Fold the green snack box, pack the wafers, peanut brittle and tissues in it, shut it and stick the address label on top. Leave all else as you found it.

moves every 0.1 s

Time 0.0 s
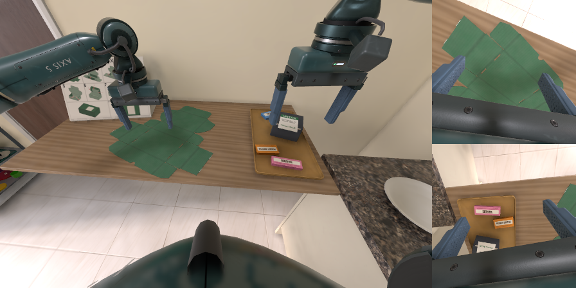C543 R545545317500600500400500496110e610503281 L452567342500600501400500496110e396531294

hold
B500501500
B499504499
B498509498
B498513496
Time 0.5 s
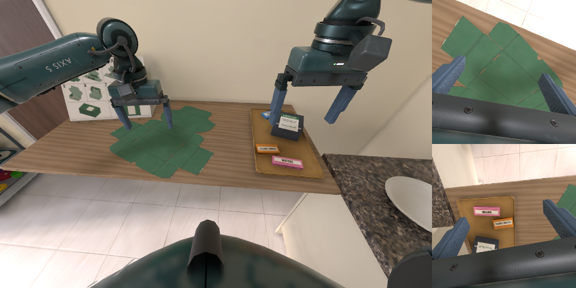C543 R545545317499600500400499496110e610503281 L452567342500600501400500496110e396531294

B497517495
B496521495
B495525494
B495528493
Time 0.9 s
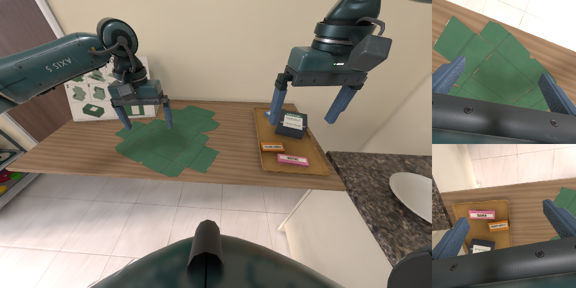C543 R545545317499600500400499496110e610503281 L452567342500600501400500496110e396531294

B495530492
B494532492
B494534492
B494536491
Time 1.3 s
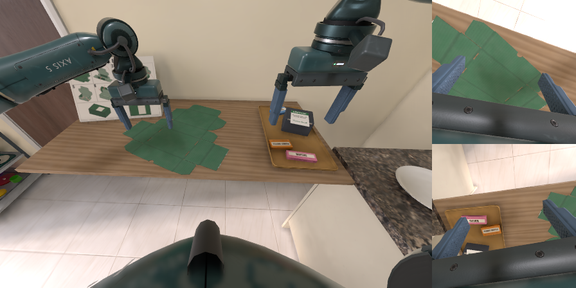C543 R545545317499600500400499496110e610503281 L452567342500600501400500496110e396531294

B494537490
B493537490
B493537491
B494536491
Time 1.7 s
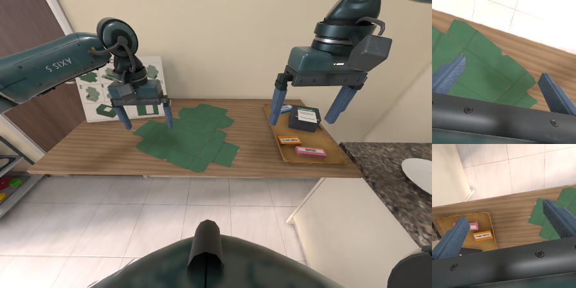C543 R545545317499600500400500496110e610503282 L452567342500600501400500496110e396531294

B494535491
B494533492
B494531492
B495529493
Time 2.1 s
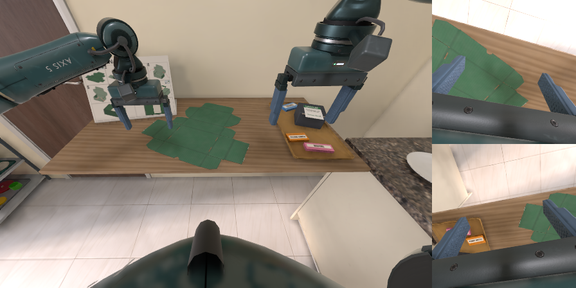C543 R545545317500600500400500496110e610503282 L452567342500600501400500496110e397531294

B495526493
B496522494
B497519495
B498515497
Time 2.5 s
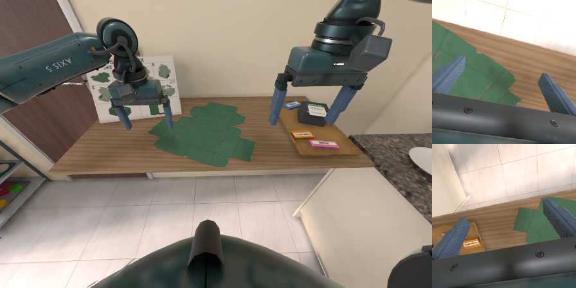C543 R545545317500600500400500496110e610503282 L452567342500600501400500496110e397531294

B498510498
B499506498
hold
hold
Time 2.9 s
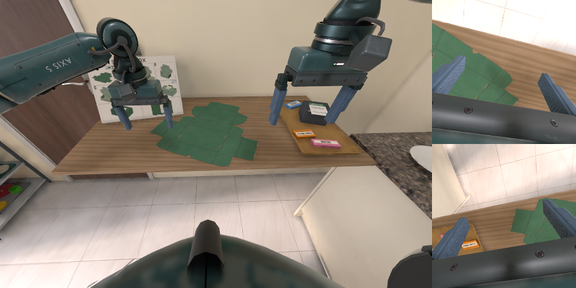C543 R545545317500600500400500496110e610503282 L452567342500600501400500496110e396531294

hold
hold
hold
R500501500 L500501500
R500505500e500505500 L500505500e500505500
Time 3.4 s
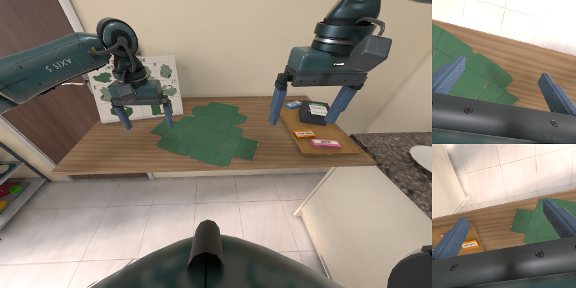C543 R545545317500600500400500496110e610503281 L452568342500600501400500496110e396531294

R500512500e500512500 L500512500e500512500
R500519500e500518500 L500519500e500518500
R500524500e501522500 L500524500e499522500
R500525500e501523501 L500525500e499523500
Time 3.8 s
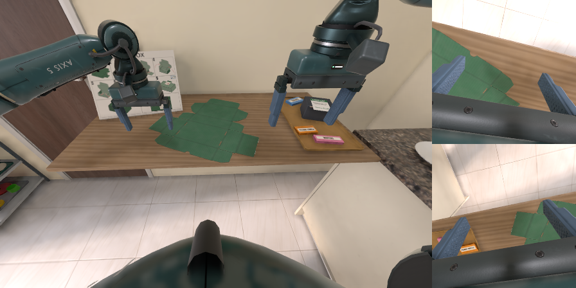C543 R545547317500600500400500496110e610503282 L452569342500600501400500496110e396531294

R500521500e500521500 L500522500e500521500
R500520500e500520500 L500520500e500520500
R500520500e500520500 L500520500e500520500
R500520500e500520500 L500519500e500520500
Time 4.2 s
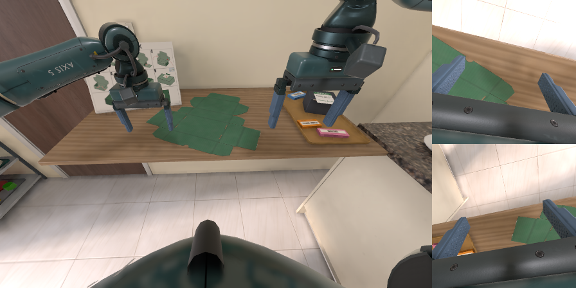C543 R545547317500600500400500496110e610504282 L452569342500600501400500496110e396532294

R500519500e500519500 L500519500e500520500
R500518500e500518500 L500518500e500518500
R500514500e499517500 L500514500e500516500
R500508500e499512499 L500508500e501511500
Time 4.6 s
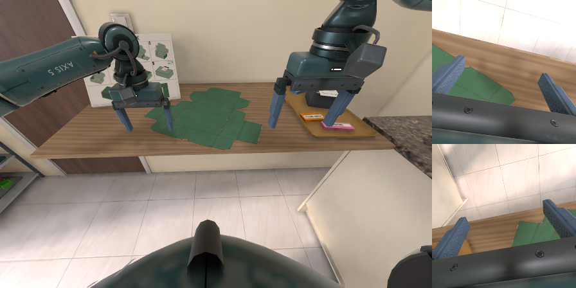C543 R545547317500600500400500496110e610504282 L452569342500600501400500496110e396531294

L500502500
R500499500
hold
hold
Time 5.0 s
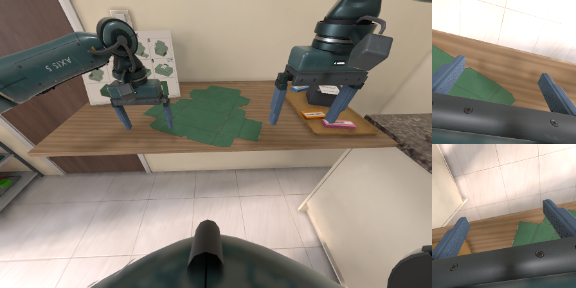C543 R545545317500600500400500496110e610503281 L452567342500600501400500496110e396531294

R500501500
R500501501
R500502504502499500500 L500500500
R500503509504498501500
R500504515507497501500
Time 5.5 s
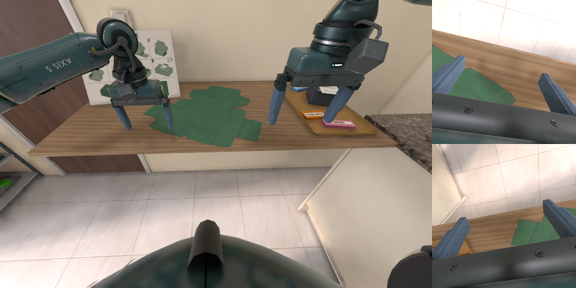C543 R545546319499600503400499494110e610503282 L452567342500600501400500496110e396531294

R501506521510495501500
R501507526512493501500e503504499
R501506531514492501500e504504498
R502504536517490501500e505505498
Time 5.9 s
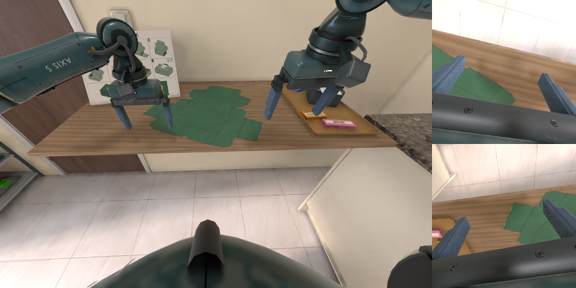C543 R546548331497598521401500484110e611505282 L452567342500600501400500496110e396531294

R503503539520488499500e506507498
R504501542522486497500e506508499
R504498544524484495500e506509499
R504495544525482493500e507510498
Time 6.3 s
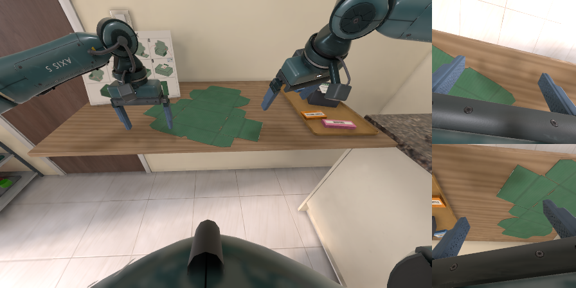C543 R548549349493586550407512466110e614509281 L452567342500600501400500496110e396531294

R503491542527480490500e507510497
R502487540529478487500e508510496
R499483537530476484500
R497481532531474480500
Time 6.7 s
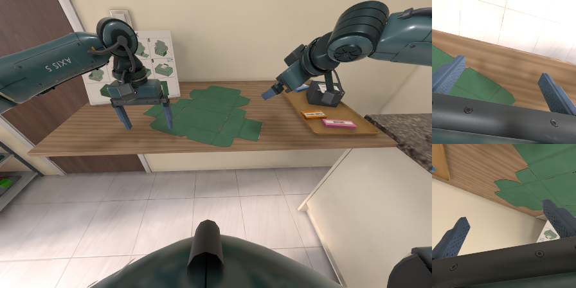C543 R549543367486561578428548450110e617513280 L452567342500600501400500496110e396531294

R494481527531473476500
R491481519532473473500e506509496
R488484511532474471500e506507495
R485486505532473468500
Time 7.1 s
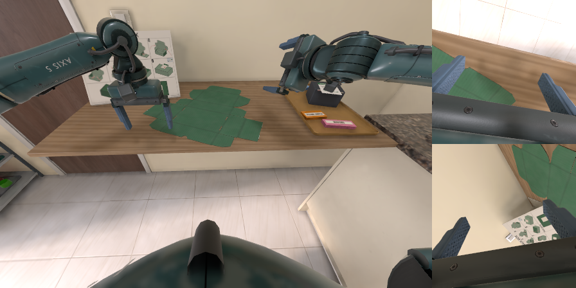C543 R545536376469529591476590464110e619517278 L452567342500600501400500496110e396531294

R484489500532472464500
R485493496534473461500
R487498492534473460500
R489507488533474459500
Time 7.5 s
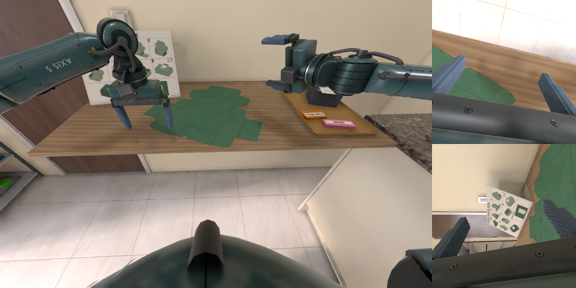C543 R539533375444511582539591515110e622520276 L452567342500600501400500496110e396531294

R491515485531475460500
R495524484528476463500
R499527483525477465500
R503531483522479468500
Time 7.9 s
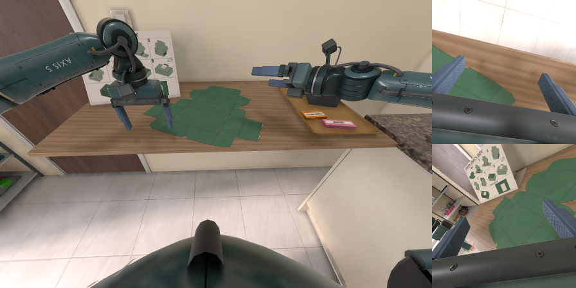C543 R536542368425519563565540565110e623522275 L452567342500600501400500496110e396531294

R505531484519480471500
R508530486515482475500e501499498
R510527487512484478500
R509523489510487482500
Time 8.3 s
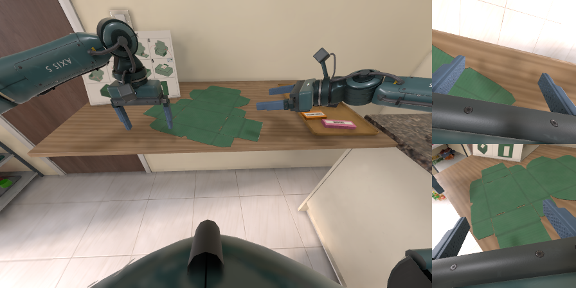C543 R539555361420537548551497586110e624523274 L452568342500600501400500496110e396531294

R508519492507490487500
R506514494504493491500
R504507497502496495500
R502502499501498498500
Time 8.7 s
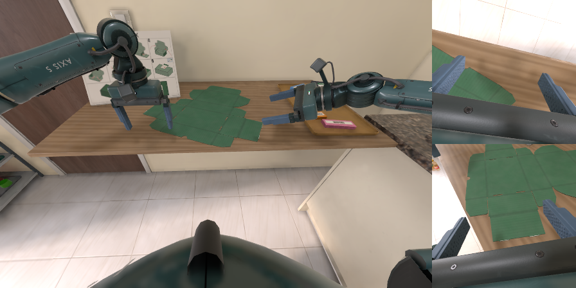C543 R542562358421545542539484591110e624523273 L452568342500600501400500496110e396531294

hold
hold
R493500503499501496460 L501499510500493496460
R487500505497503492460e489483511 L501497520500487493460
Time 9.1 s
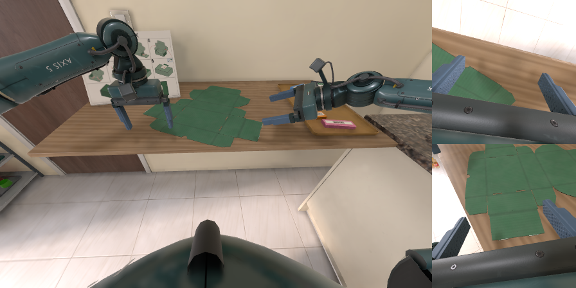C543 R541562359423548542538483591105e623522274 L452567344502600501400502492107e396531294

R485500507497503491460e486483514 L501497524500484491460
R487500507497503491460e485483514 L502497524501484491460
R487500506497503491460e484482513 L502497524501485492460
R487499506497503491460e482482514 L502497524501485491460
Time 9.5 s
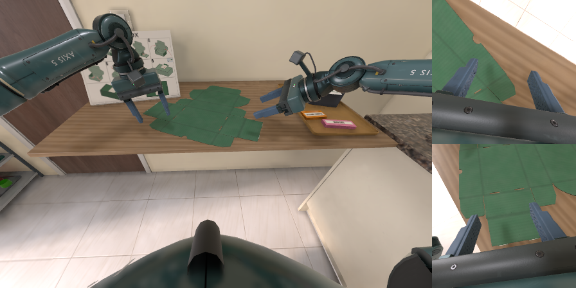C543 R535561362432560543540482590069e617514280 L453566354515599503406515469071e399532296

R487500507497503491460e481483514 L502497524501484491460
R487499507497503491460e480484514 L501497524500484492460
R486500506497503491460e479486514 L502497524500484492460
R486499507497503491460e479489514 L502497524501484491460
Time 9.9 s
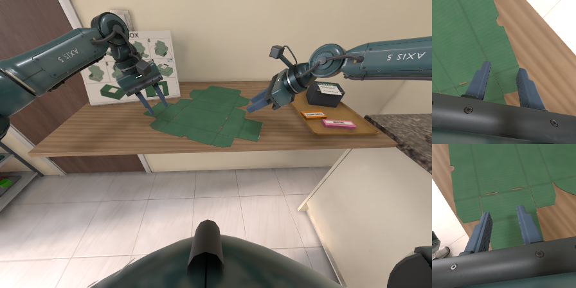C543 R529561365443570542542481589033e608507286 L454564365527596508420527447035e402533298

R486500506497503491467e479491514 L502497523501485491465
R486500506497503491500e478492513 L502497523501485491500
R487500507497502492500e476490512 L502498524501484492500
R486499507497502492500e473488512 L502498524501484492500
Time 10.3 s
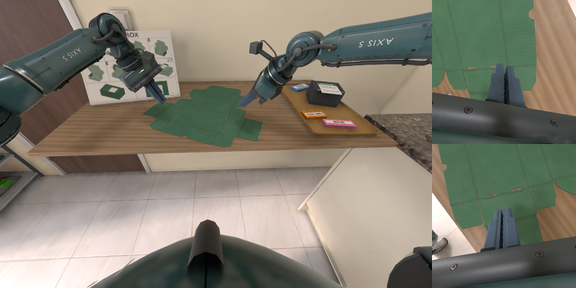C543 R523561368454579540542479588000e598503292 L455563375536592517439537430000e405534300

R486499506497503491500e472488511 L502496524501484491500
R486500506497503491500e471490510 L501496524501484491500
R486500506497503491500 L502497523501485492500
R487499506497503491500 L502497523501485492500
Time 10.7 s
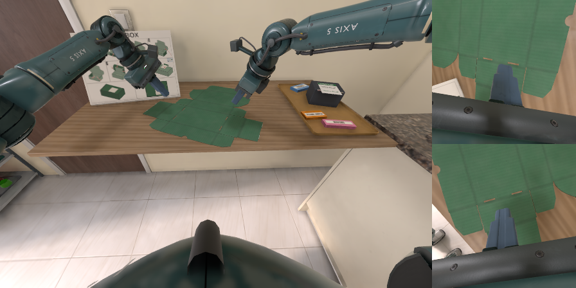C543 R516561371467587538543478587000e585498297 L456562386543586527463544419000e409534302

R486499507497502491500 L502497524500484491500
R487500507497502492500 L501497522500485492500
R492500504499502495500 L501498514501491495500
hold
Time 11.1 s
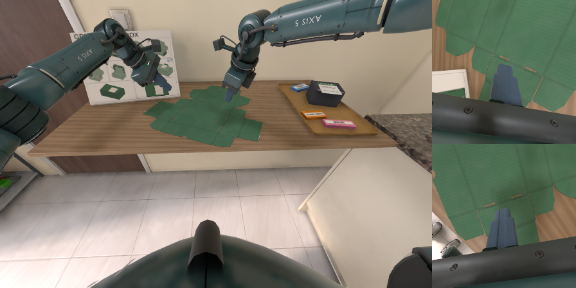C543 R511560373479591535544476587000e574497300 L456560394546581536485548413000e413535304

R501499500500500500500
R501500500
R499503502 L501504501
R496517513500500498500 L509518507501500503500
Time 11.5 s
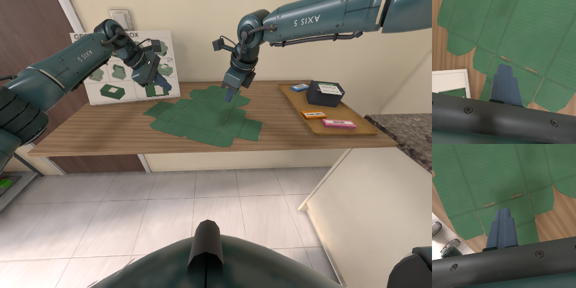C543 R511561373479591535544476587000e573497301 L457561395546581537485548414000e413535304

R492532525499500495500e478529521 L519532514501500505500
R491541531498500494500 L523540518501500506500
R491540530498500495500 L522540517502500506500
R492535524499500495500 L518534513502500505500
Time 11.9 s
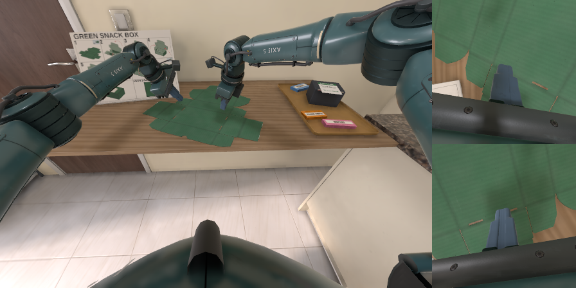C543 R508576385486593533542476587000e561511310 L466577401540583539481549415000e425540308

R493531519500500496500 L513529510501499504500
R496525511 L507524505
R499519504 L502518502
R500510501 L500510500
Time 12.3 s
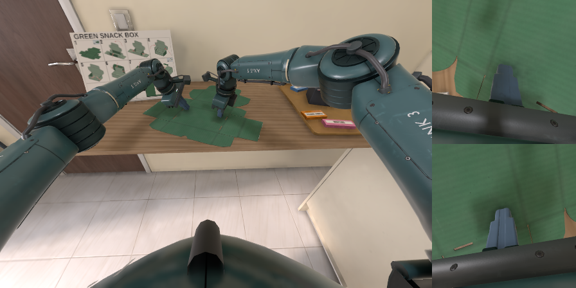C543 R506588391489594532541475588000e554521313 L469587404536584540480548415000e432544309

L501504500
hold
hold
R504505491498496500500 L503505486496498501500
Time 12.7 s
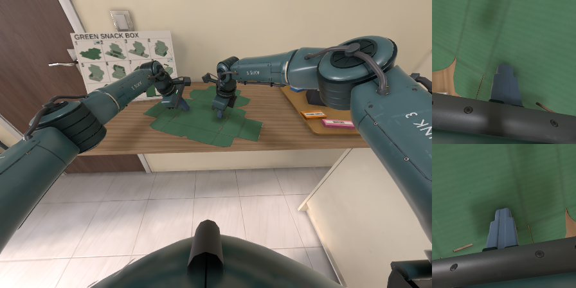C543 R506588391489594533540474588000e554521313 L469587404536584540480549415000e432544309

R508506482496492501500 L506506472492495503500
R509506476495491501500 L507508464490494503500
R509507476495491501500 L508508465489494502500
R509507476495491501500 L507508465489494502500
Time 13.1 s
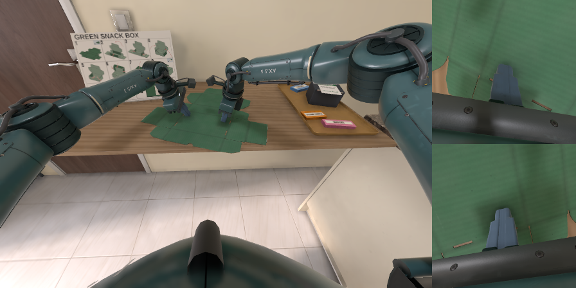C543 R510588382483595527529479593000e564518312 L472588390529590533487538408000e420543307

R510507475494491500500 L508508463488495502500
R510507474493490500500 L508508463488495502500
R509507475494490500500 L508508463488494502500
R509507474494490500500 L508508463488494501500
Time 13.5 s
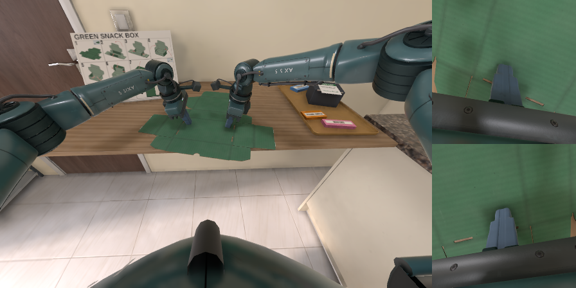C543 R513588372479596518516485598000e573516310 L475588376524594522495524403000e415542305

R509507474494490500500e515497496 L508508463488494500500
R508507475494491500500 L507508465489495501500
R507507477494492500500 L507508468490495501500
R507506479495493500500 L507507471491495500500
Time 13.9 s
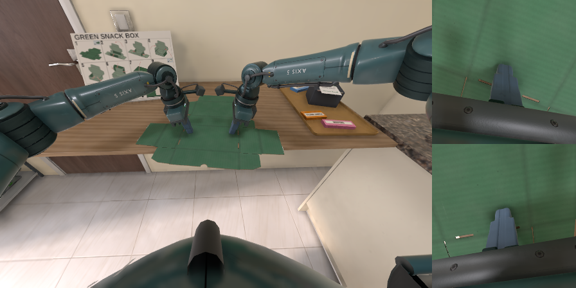C543 R516588363477597509503492600000e579515308 L477589362522597512503512401000e412542304

R506506481496493499500 L507505472492496500540
R504506487 L506493474495498500540
L506481476500500501540
L508478470508500502540
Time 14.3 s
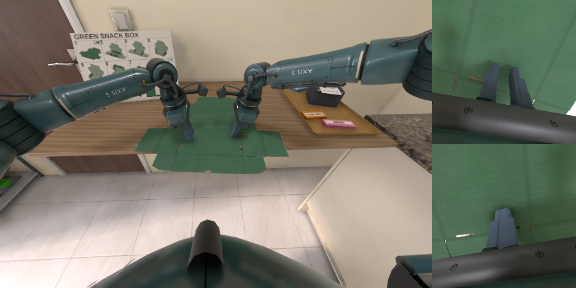C543 R517589359477597506499493600000e582514307 L480583351521597511505510401022e409540302

L512488460513499503540
L513494455515499503538
R501506497498500500500 L514495454515500503500
L515496453515500503500
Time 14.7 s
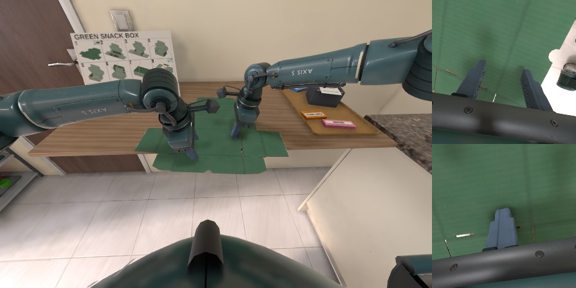C543 R517589359477597506499494600000e582514307 L486580331516593533505533406058e403536299

L514498455515500504500
L510506464515499504500
L506514475513499503500
L503511487507500502500
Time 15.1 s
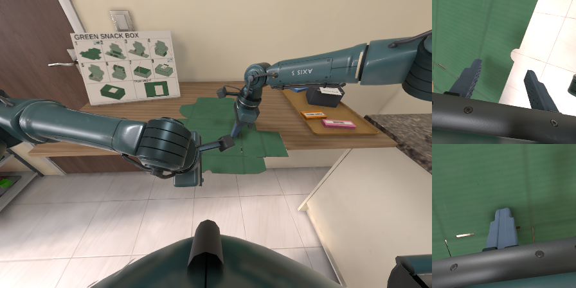C543 R517589359477597506499494600000e582515307 L490583317512584552504552415064e409534302

L501504496502500501500
L500501500500500500500
hold
L498501502500501500500
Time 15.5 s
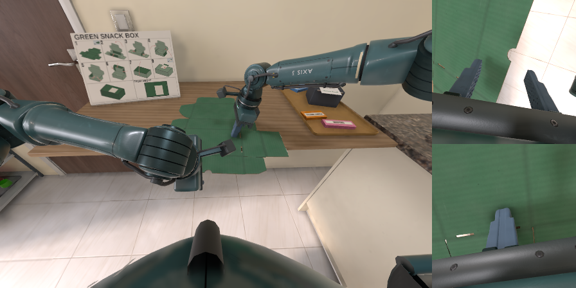C543 R517589359477597506499494600000e582515307 L490584317512584553503553415064e410535303

R500508498 L490505512501505500500
R500511498 L483509521501509500500e469504483
L486514522501507500500e475505486
L495516519502503500500
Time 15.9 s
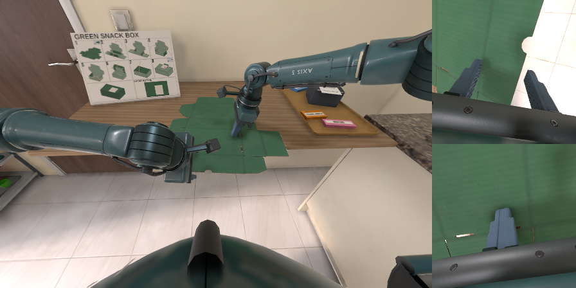C543 R517588359477597506499494600000e582514307 L485588325517583554495555417064e401536298

L500512514
L501504509
L501494507
L501484507500500499500
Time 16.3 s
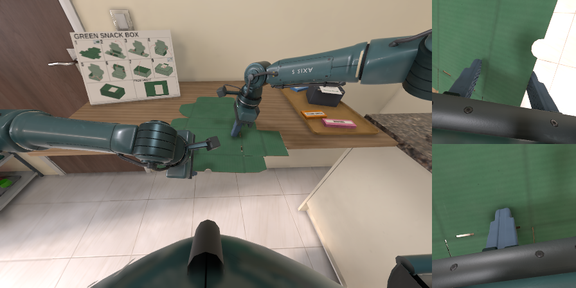C543 R517588359477597506499494600000e582514307 L485587328517582554495555417065e401537298

L500476510500501498500
L501473514500502496483
L501475517500503495500
R501511497 L501479520499503495500
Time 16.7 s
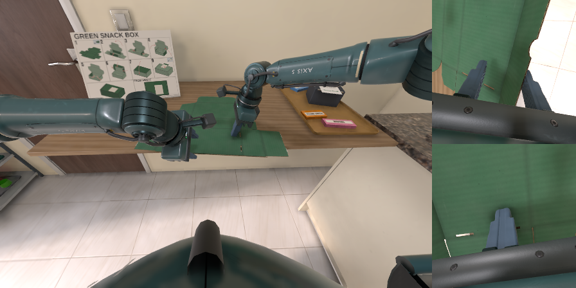C543 R517588359477597506499494600000e582514307 L485577333524582553495555417048e398533296

L501487521493503494500
L501494521488504493500
R501511497498499499500 L502499524485504493500
L502505526484503494500
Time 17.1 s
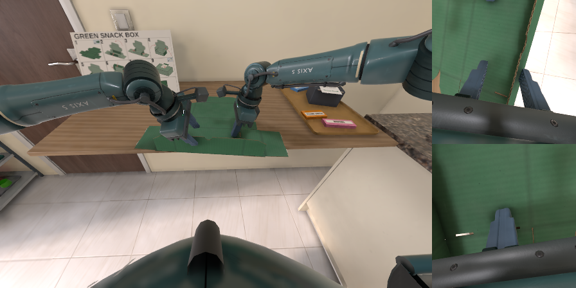C543 R517588359477597506499494600000e582514307 L486574343534587535495539408048e397534295

L502512527485501497500e515505511
L501517525487500499500e516505511
L501513515493500500500
L500506506
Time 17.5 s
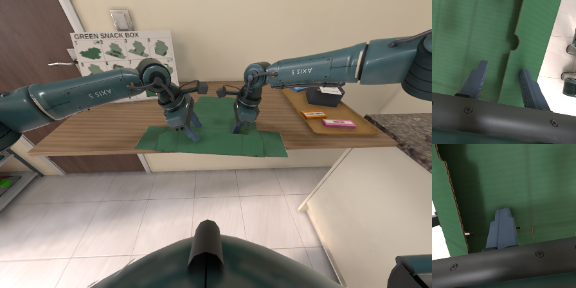C543 R517588359477597506499494600000e582514307 L486579350536591520494524403049e403536299

hold
hold
hold
hold
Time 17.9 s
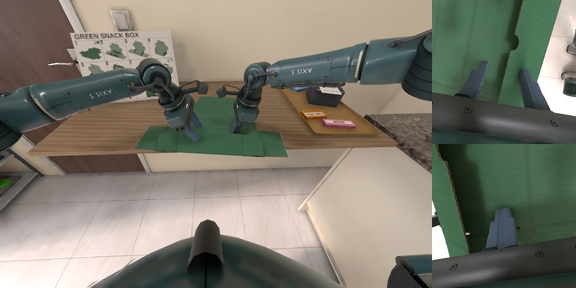C543 R517588360477597506499494600000e582514307 L486580351536591520494524403048e403536299

hold
hold
hold
R506495498493504502500 L498495492502501501476
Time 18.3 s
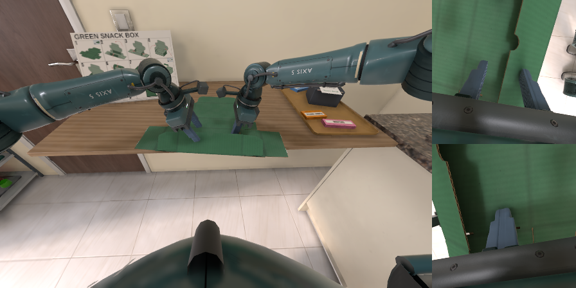C543 R517588359477597505499495600000e582514307 L486579350536591521494524403048e403536299

R510479499487509504540 L497489480503502500500
R511469502487512506540 L497492470500502500500
R511473501487512506540 L497498467497501500463
R512481501487512506540 L498503473
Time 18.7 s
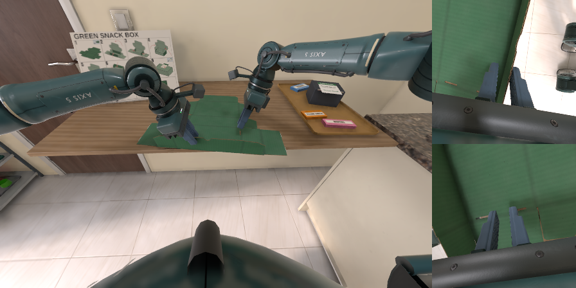C543 R523577359468594490516516597022e585515306 L485577337536591519492524403014e398535295

R512485501487512505540 L498505481501500500500
R512487501487511505540 L499507489506500500500
R512487501487511506535e503502500 L499510494510500500500
R512487501487512506500e504502500 L500511497506500500500
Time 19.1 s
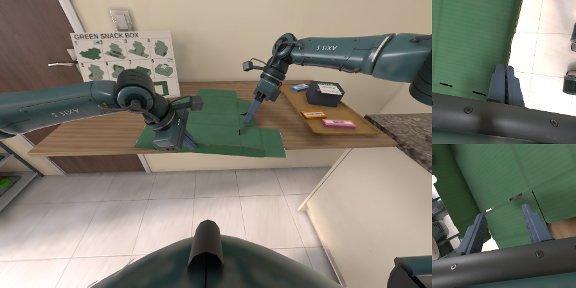C543 R528571360457587478530537588058e587517306 L484579333536588530492535407002e393536293

R512487501488512505500 L499508499501500499500
R512488501487511505500
R511487502487511505500
R511488502487511505500 L499506501
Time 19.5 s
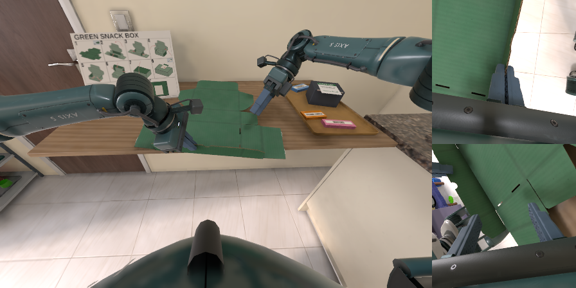C543 R533565360445578471541556572070e589519306 L484579333537588531492536407002e393536292

R511489502487512505500
R510491503487512505500
R509492504487511506500
R508494505488511506500
